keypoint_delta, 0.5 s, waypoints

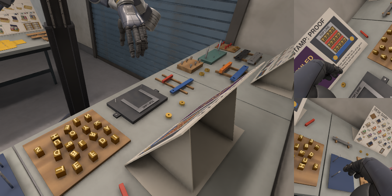R -405 241 388, 0 100 0, 45 0 -89, 96, tips 15 -12 123, 21 106 124, 4 106 125, -13 107 122, -28 104 102. L -58 216 595, 0 100 0, -45 0 89, 96, tips 15 12 123, 21 -106 124, 4 -106 125, -13 -107 122, -28 -104 102. Base. Camera 1305, 3 59 81, 100 -5 0

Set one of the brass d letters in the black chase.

R498499500 L498499500 B518504522
